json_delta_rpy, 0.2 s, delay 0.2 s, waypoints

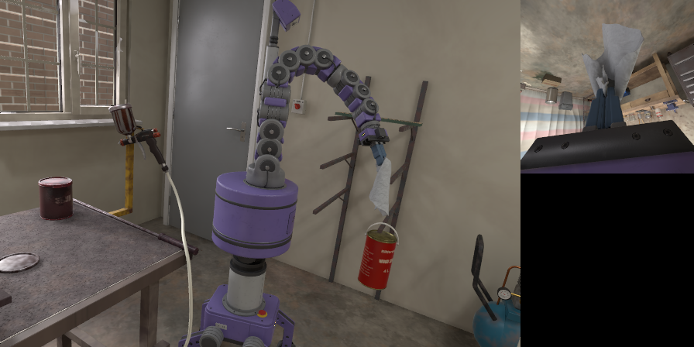R 458 -57 1143, 37 -51 -77, 80 59 0, 4. Base. Camera 258 -1331 1351, -18 95 -24, 97 21 11

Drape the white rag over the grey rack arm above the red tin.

{"arm": {"position": {"x": -0.1, "y": -0.1, "z": 0.0}, "rotation": {"roll": 0.2, "pitch": 0.0, "yaw": -0.2}, "grip": 0.00}, "base": {"forward": 13.0, "left": -28.1, "turn_left": 11.6}}
